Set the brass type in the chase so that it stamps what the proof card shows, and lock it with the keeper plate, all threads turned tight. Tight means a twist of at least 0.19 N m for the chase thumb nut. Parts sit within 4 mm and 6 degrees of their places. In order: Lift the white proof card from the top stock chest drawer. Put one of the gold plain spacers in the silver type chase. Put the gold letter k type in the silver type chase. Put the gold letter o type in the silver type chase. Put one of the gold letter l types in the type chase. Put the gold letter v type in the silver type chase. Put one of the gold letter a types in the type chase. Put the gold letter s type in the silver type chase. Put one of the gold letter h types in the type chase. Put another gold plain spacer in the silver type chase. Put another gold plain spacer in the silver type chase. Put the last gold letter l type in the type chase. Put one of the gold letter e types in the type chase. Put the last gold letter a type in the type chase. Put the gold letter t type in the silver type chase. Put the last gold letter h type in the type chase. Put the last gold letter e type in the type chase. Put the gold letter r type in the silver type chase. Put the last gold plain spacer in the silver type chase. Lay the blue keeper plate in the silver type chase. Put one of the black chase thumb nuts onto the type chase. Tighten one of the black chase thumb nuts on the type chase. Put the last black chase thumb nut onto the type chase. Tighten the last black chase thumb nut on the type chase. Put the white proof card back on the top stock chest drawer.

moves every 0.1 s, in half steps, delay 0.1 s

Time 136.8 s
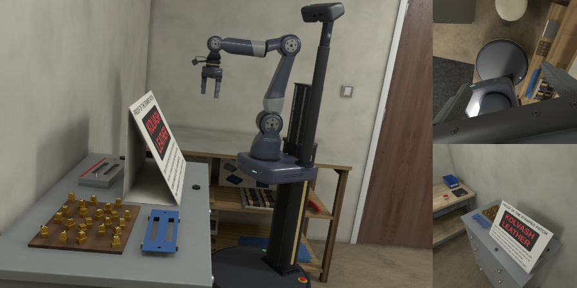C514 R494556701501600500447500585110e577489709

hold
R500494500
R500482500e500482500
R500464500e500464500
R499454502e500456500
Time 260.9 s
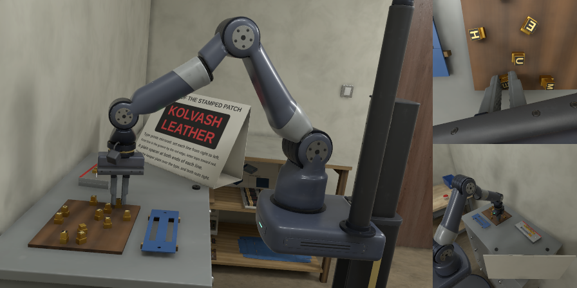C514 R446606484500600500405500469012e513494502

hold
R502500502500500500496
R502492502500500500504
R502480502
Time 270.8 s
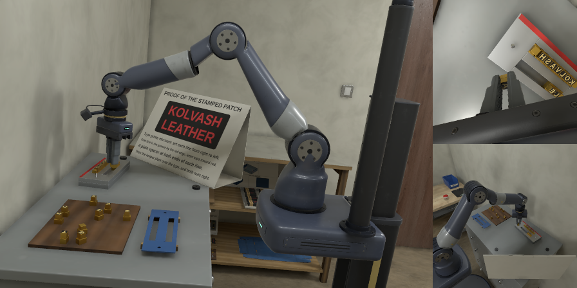C514 R429594531500600500417500555011e508497525

R487516573500436502500
R492520548500458502500
R497514522502480502500
R502506506502494500500
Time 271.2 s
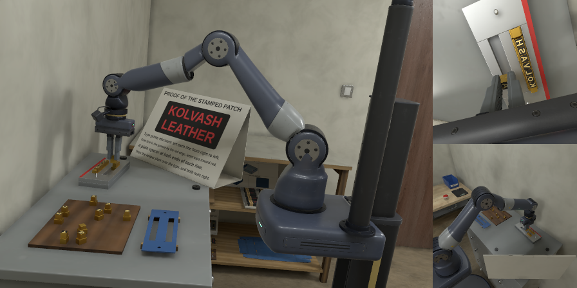C514 R425597548500600499400500510011e504502533

hold
hold
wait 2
R502500498
hold
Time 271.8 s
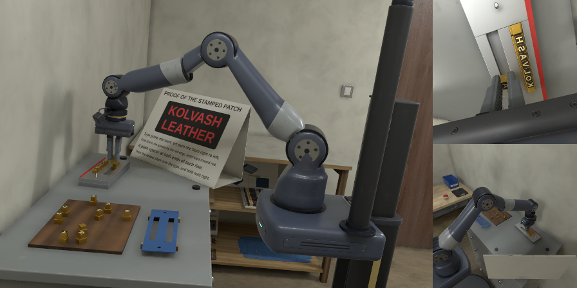C514 R425598549500600500400500507011e504503533

R504500498
hold
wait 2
R504508500
R504516502
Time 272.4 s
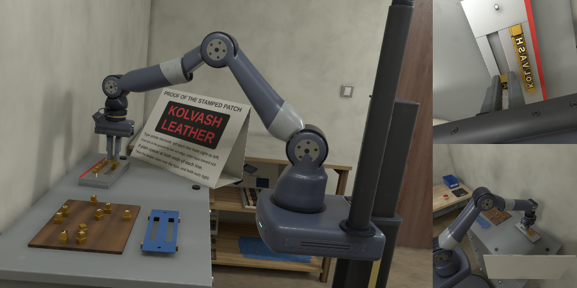C514 R425598548500600500400500507011e504502533

R504520502
R504520500
R502520500
R502518502
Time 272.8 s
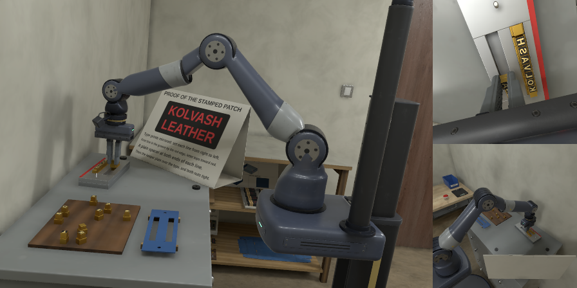C514 R425601548500600500400500507011e503504533

R504514504
R504508504
R504506502
hold
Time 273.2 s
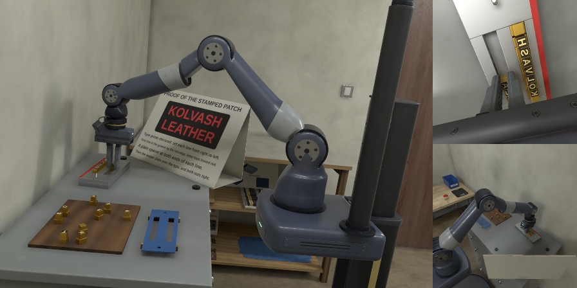C514 R425604549500600500400500507011e502505533

hold
R504502502500498500510
R504502502500498500507
R502500500
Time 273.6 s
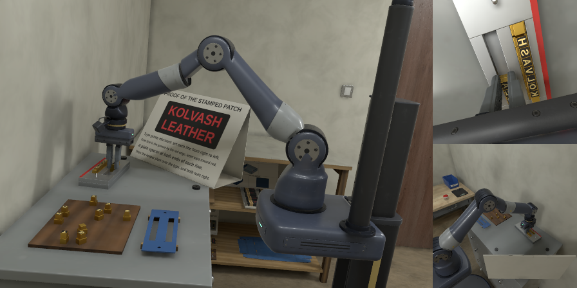C514 R425605549500600500400500506016e502505533

hold
R504498500
R504488500
R504476498500500502503
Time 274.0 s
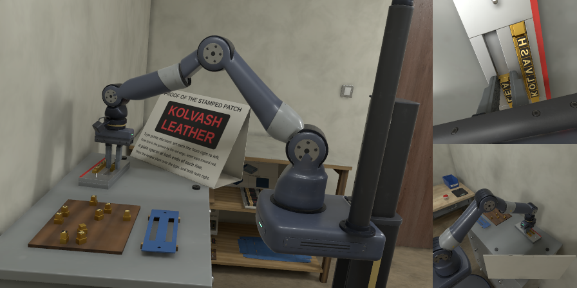C514 R425604549500600500400500506018e502505533

R503470482500494502500
R506472460500484500500
R507480430500470500500
R508486404500458500500
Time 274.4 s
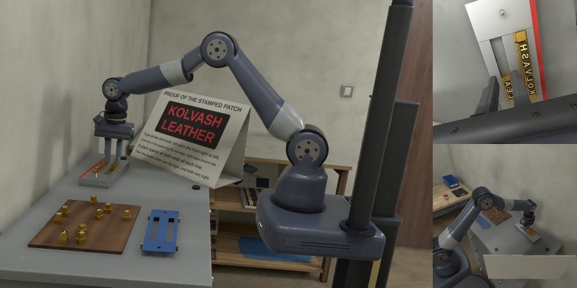C514 R425599545500600500400500501021e504502531

R509492387500452500500
R511498381500450500500
R513500379500450500500
R511500379498450500500
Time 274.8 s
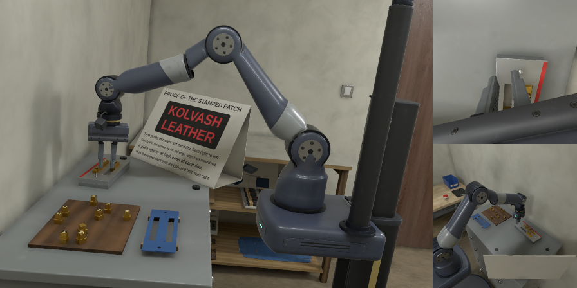C514 R427596521500600500406500466021e506499520

R510500377498448500500
R509502379500448500500
R509500381500450500500
R511500379500448500500
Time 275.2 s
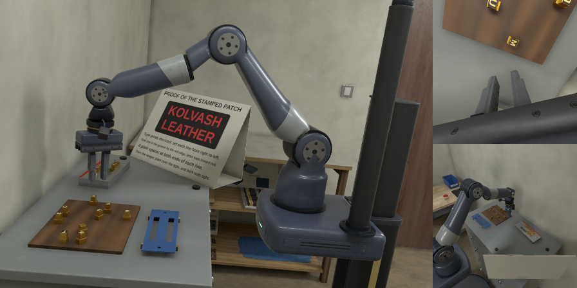C514 R428596495500600500426500433021e506499508

R511502381498448500500
R511502379498448500500
R511502383500450500500
R511502381500450500500
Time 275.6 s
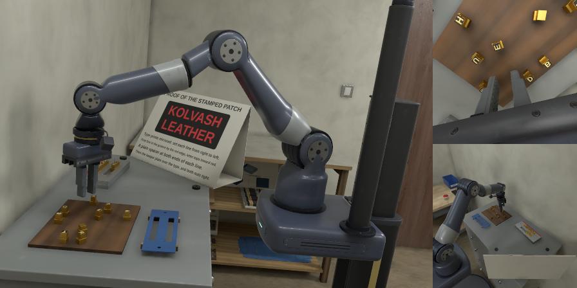C514 R429596468500600500458500409021e506503495

R511506385498452500500
R509512395498456500500
R509518424498466500500
R508522452498478500500
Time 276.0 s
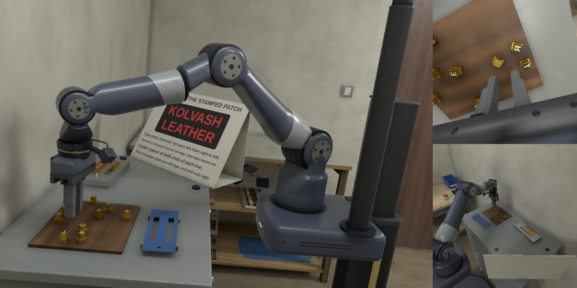C514 R431598442500600500493500400021e504512482

R505514478498490502500
hold
R504500504500500500500
hold
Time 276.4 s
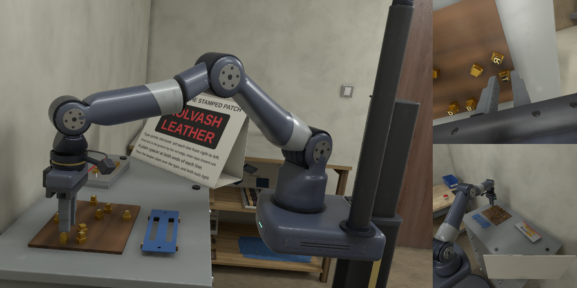C514 R431601435500600500504500400021e504516478

hold
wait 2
R504500506
hold
hold
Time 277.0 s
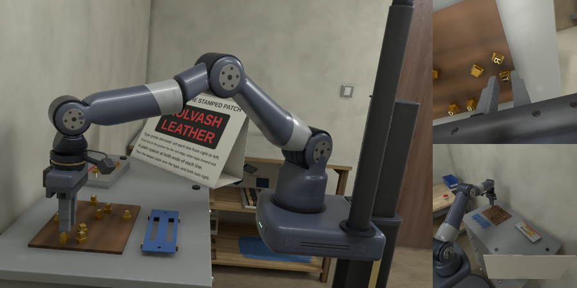C514 R431601436500600500504500400021e504516478

hold
R502510502500500500497
R502520502500502500500
R502524502
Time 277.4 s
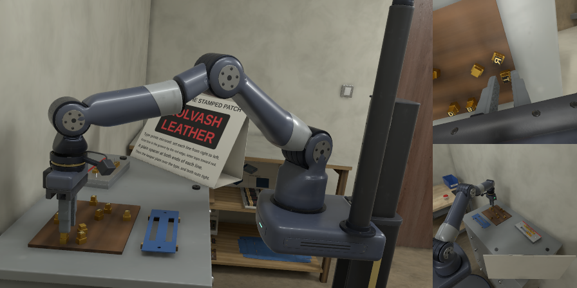C514 R431602436501600500503500400018e503517478

R502522504
R504516504
R504506504500500502490
hold
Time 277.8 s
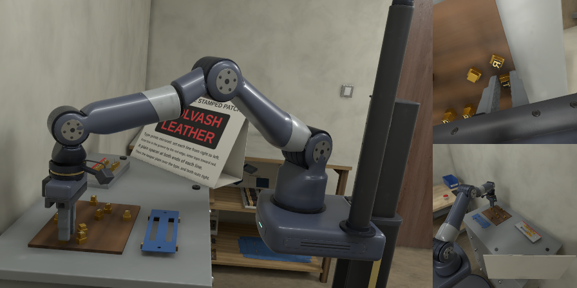C514 R431606436500600500503500400014e502519477

R504500502
hold
R504500502498500500496
R504490504498500500504
R504480504
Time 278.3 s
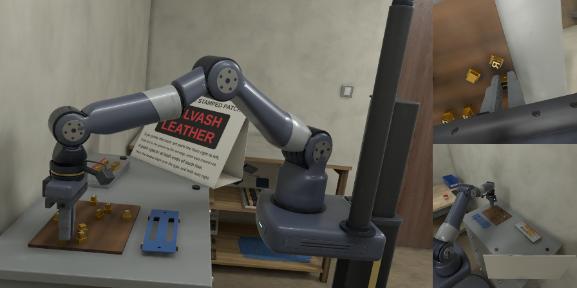C514 R431606436500600500503500400011e503518477

R504468504
R504460506500502500500
R503462520500508500500
R502470540500516500500
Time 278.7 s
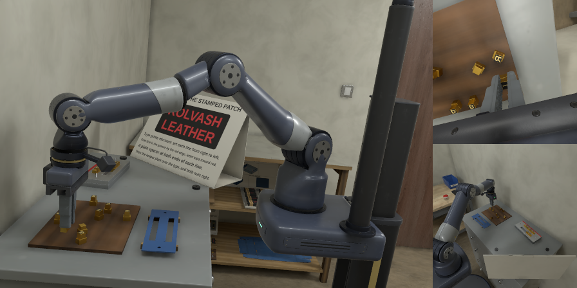C514 R431598436500600500501500400011e504515478

R499478570500530500500
R498484596500540500500
R495490614500546500500
R495496618500550500500
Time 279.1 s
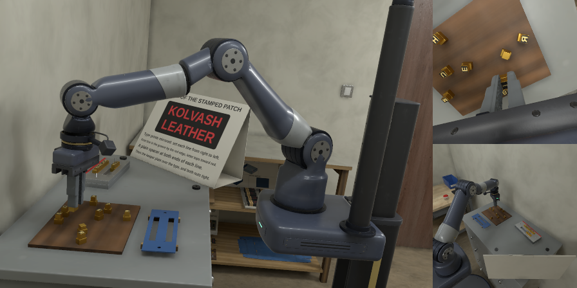C514 R430594453500600500477500403011e506508486

R497500618500552498500
R497500620502552500500
R495500620502550500500
R495500620500550500500
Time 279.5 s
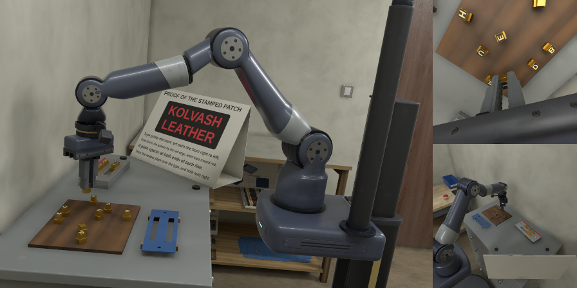C514 R429594479500600500442500419011e507501499

R495500620500550500500
R497500622500552500500
R497500618500552500500
R495502618502552500500
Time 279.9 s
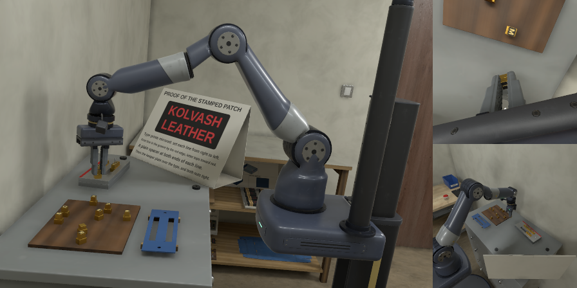C514 R427594505500600499415500447011e507498511

R495502620502550500500
R497502620500550500500
R497506612500548500500
R497512604500546500500
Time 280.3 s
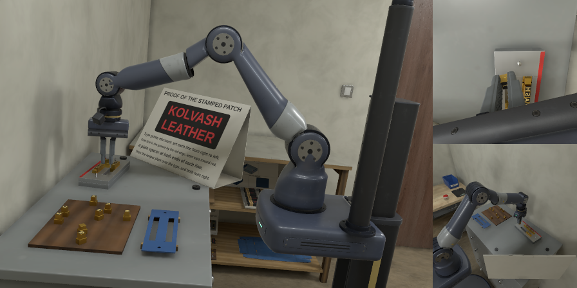C514 R426594530500600499401500483011e506499523

R500518578502534500500
R500518550502520500500
R501512522500510500500
hold
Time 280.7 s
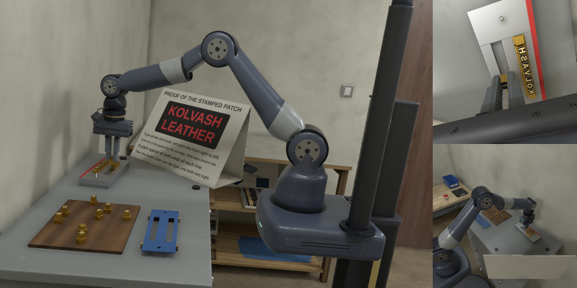C514 R425597545501600500400501506011e504502531

hold
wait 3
R504500498
R504502496
hold
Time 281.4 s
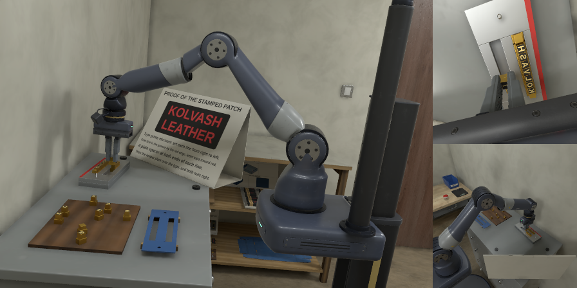C514 R425598545500600500400500506011e503502531

hold
hold
R504506502500500502500
R504514502
R504520502
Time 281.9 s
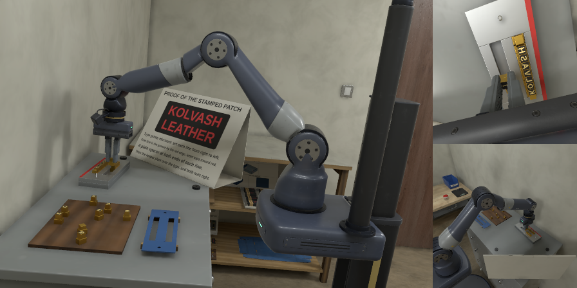C514 R425598545500600500400500506011e503502531

R502520502
R502518502
R504516502
R504514502
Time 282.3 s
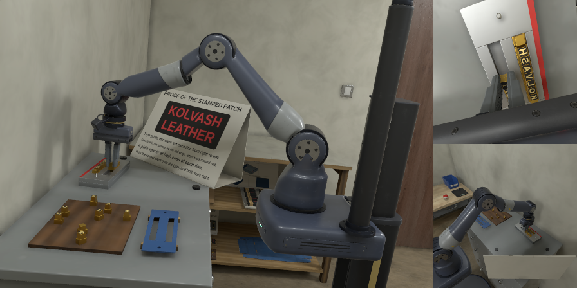C514 R425602545500600500400500506011e502504532

R504510504
R504506504
hold
hold
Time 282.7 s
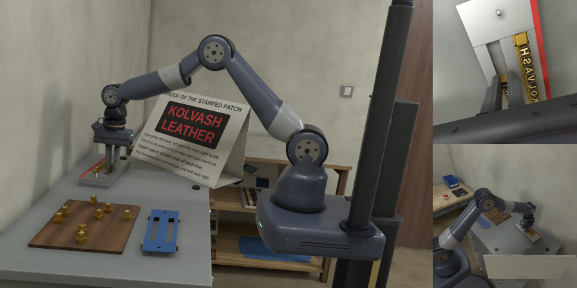C514 R425604546500600500400500506011e502504532

R502502502502500500510
R502502502500500500507
R504502500500500500500
R504500500
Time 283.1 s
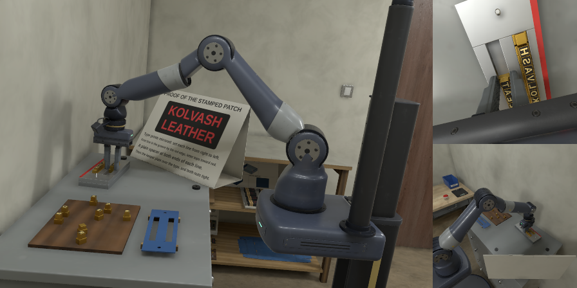C514 R425605546500600500400500506018e502505532

R502498500
R502486500
R506474498500500500503
R509470484500498500500
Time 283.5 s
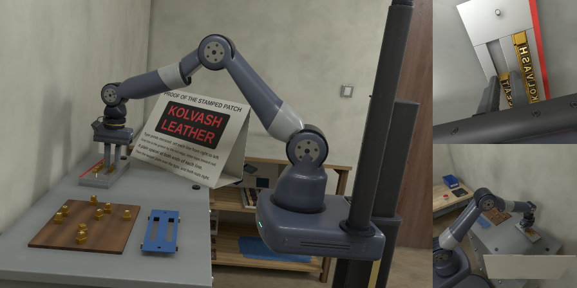C514 R425602546500600500400500506020e502504532

R516476463500496500500
R527480435500494500500
R538486410500492500500
R541492398500492500500
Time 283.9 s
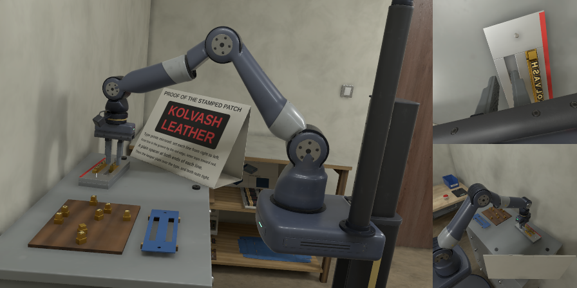C514 R429597535500600500400500503021e506499528

R545496390498490500500
R545500390498490500500
R545502390500490500500
R545502388500490500500
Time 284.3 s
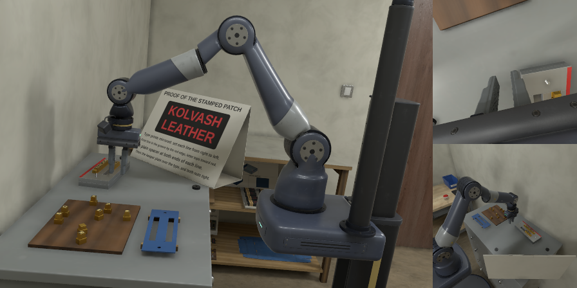C514 R438596511500600500400500496021e513492517

R545500392498490500500
R545500392498490498500
R545504392500490498500
R543508394500490500500
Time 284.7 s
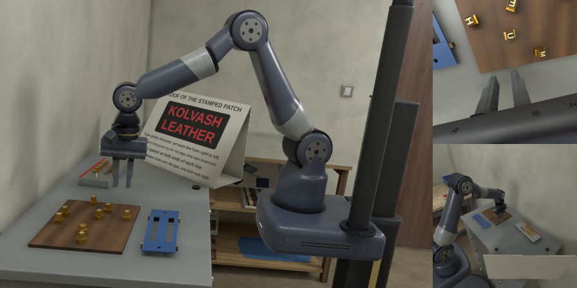C514 R447596487500600500401500488021e518489506

R540510406498490500500
R531518429498492500500
R520522457
R511516479
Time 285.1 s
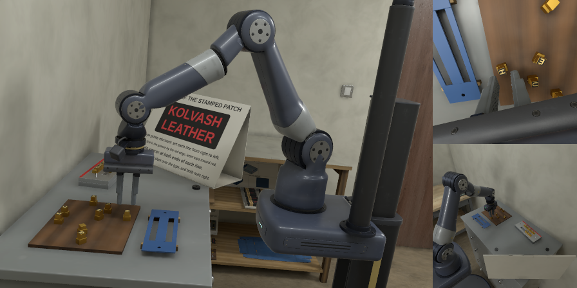C514 R454599468500600501402500481021e520490497

hold
hold
hold
hold
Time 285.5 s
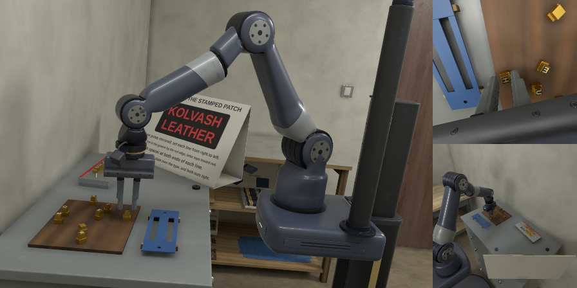C514 R455601467500600500402500482021e520490495

hold
R502500504
hold
R502500504
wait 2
R504510502500498500497
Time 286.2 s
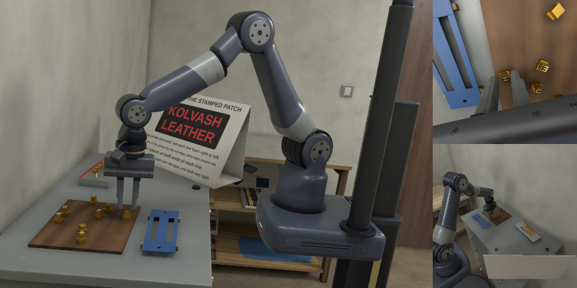C514 R455601467500600500402500482021e520490495

R504520504
R504524504
R502522504
R502516502
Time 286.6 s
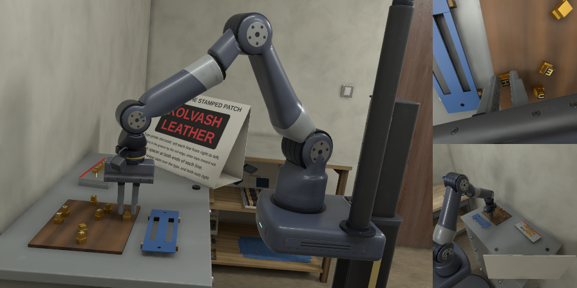C514 R455604467500600500402500481018e519492495

R504508502500500500491
hold
R502500502500500500496
R502500502
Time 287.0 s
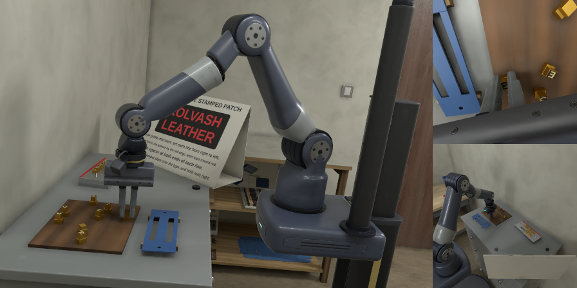C514 R455606467500600500402500481011e518492494

R502500502500500500496
R504490502500500500504
R504480502
R502468502
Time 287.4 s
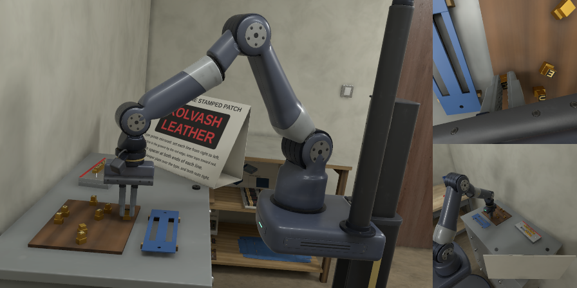C514 R455604467500600500402500481011e518492495

R500462504
R497464518500502500500
R490470537500504500500
R477478563498506500500
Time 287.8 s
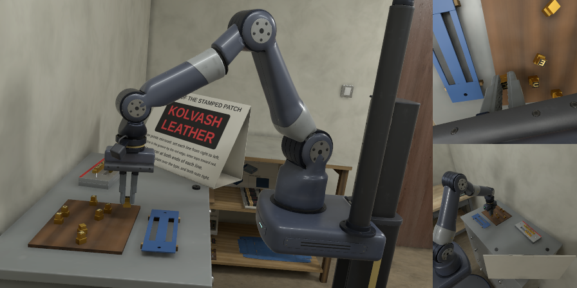C514 R454597470500600501402500482011e521489497

R468484586500508500500
R464492600500510500500
R461496606500510502500
R461500606502510502500
